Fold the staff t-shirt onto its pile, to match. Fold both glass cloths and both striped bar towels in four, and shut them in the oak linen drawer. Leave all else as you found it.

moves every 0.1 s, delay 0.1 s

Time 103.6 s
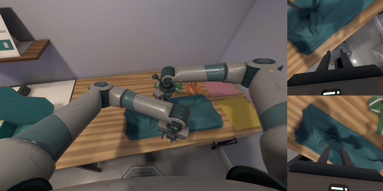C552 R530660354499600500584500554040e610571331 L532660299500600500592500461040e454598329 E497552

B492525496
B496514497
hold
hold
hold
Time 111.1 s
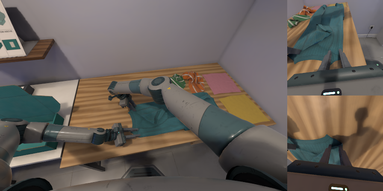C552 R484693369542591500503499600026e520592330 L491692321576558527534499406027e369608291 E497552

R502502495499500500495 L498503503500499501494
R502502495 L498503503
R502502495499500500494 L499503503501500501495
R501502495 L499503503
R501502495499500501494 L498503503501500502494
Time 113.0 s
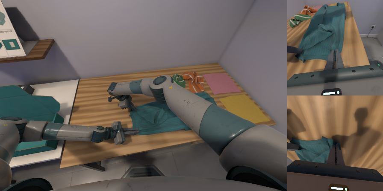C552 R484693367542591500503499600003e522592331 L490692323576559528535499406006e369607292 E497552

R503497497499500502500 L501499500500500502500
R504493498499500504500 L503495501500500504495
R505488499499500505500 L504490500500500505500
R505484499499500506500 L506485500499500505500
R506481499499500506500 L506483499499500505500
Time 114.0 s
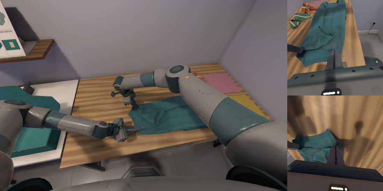C552 R487684366529596498502501600003e539584338 L493684323570567527535502406003e373596305 E497552

L501497499500500501500
hold
hold
hold
R501499499500500501500
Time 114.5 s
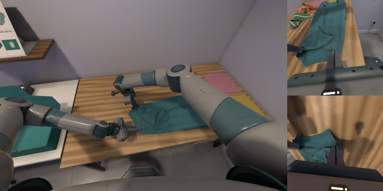C552 R487683366529596498502502600003e540584338 L493683323569567527535502406003e373595306 E497552

L501499499
R502497500500500502500 L502497499500500501500
R503495501499500504500 L504495499500500503500
R505492504499500507500 L507492498499500506500
R507489506498500510500 L509490498499500509500
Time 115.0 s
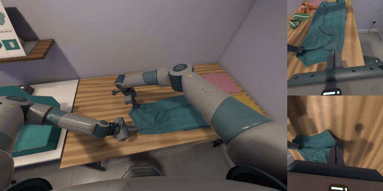C552 R488682367525597497502502600003e544583340 L494682323567569527535502406003e376593309 E497552

R509487508498500512500 L510488498498500511500
R509486508498500514500 L511487498498500512500
R509485509498500514500 L511486498498500513500
R508485509498500514500 L511486497498500513500
R508485508497500513500 L510486497498500512500
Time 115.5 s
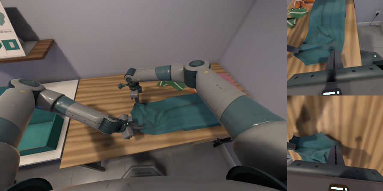C552 R491676371506600494501506600003e560580341 L498676323554580525534506406003e389583323 E497552

R507487507498500512500 L509487497498500511500e538472528
R506489506498500510500 L507490498499500509500e531476522
R505492504499500507500 L505493498499500507500
R503495502499500504500 L503496498
hold
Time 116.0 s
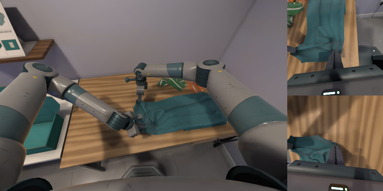C552 R493672374492599492500508600003e570580341 L501672322543587523533508406003e401574331 E497552

hold
hold
hold
hold
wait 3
R502498499500500502500 L502498499500500501500
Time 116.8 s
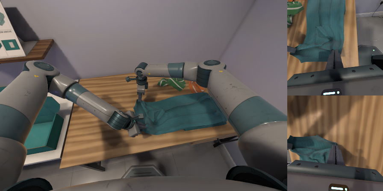C552 R493672374492599492500508600003e571580341 L501672322543587523533508406003e402574331 E497552

R504497500500500504500 L505497499500500503500
R509494501499500508500 L509494500499501506500
R512493502498500511500 L513493500499500509500
R515491502498500514500 L516491500499500511500
R516491502498500515500 L517491500499500512500
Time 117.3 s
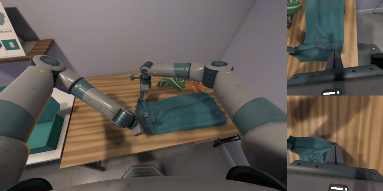C552 R497670374480597490499510599003e581581339 L505670322535591522532510406003e413569336 E497552

R517490503498500516500 L517490501498500512500
R516490503497500516500 L517490500498500512500e551470512
R516490503497500516500 L517490500498500512500
R515490503497500516500 L516490500498500512500
R514490503498500515500 L515490500498500511500
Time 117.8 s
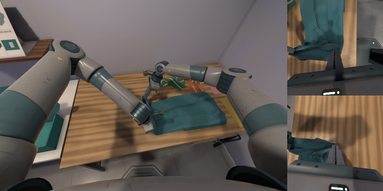C552 R504666376457589487496513599003e597586332 L512666323518596519530513405003e435557341 E497552

R513491503498500513500 L514491500498500510500
R510493502498500510500 L511492499499500508500
R507495501499500508500 L508494499500500506500
hold
R500498499
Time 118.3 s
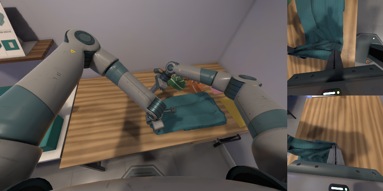C552 R508664377444581485494514599003e603589327 L517663323507598518528515405003e448551341 E497552

R499498499
hold
hold
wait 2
R498499498
L498500500
